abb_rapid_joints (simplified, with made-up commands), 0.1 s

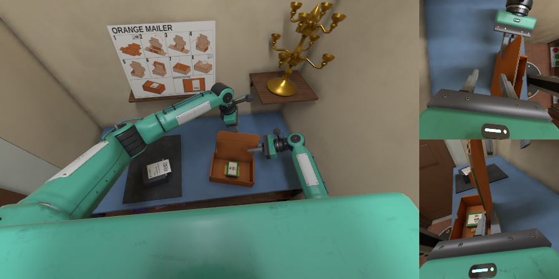R joints 2 22 3 90 84 -83 -84, 512 -244 1017, 18 87 -46, 98 -19 1, 8. L joints 60 1 -72 72 70 -76 -38, 579 -177 1120, -8 -41 -91, -98 20 0, 50. Torso joints 923. Base. Head -5 56. Camera 127 -8 1702, 56 -5 -83, -8 -100 0
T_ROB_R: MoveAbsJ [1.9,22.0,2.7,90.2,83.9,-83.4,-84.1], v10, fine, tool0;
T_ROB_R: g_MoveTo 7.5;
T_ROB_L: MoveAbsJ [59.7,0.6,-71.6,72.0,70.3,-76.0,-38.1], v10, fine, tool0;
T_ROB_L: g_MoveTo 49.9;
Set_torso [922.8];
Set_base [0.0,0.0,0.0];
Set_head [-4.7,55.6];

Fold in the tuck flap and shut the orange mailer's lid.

T_ROB_R: MoveAbsJ [1.9,22.0,2.7,90.1,83.8,-83.4,-84.1], v10, fine, tool0;
T_ROB_R: g_MoveTo 0.0;
T_ROB_L: MoveAbsJ [59.6,0.7,-71.5,72.4,70.6,-76.4,-38.0], v20, fine, tool0;
Set_base [0.0,0.1,0.0];
Set_head [-4.8,55.6];
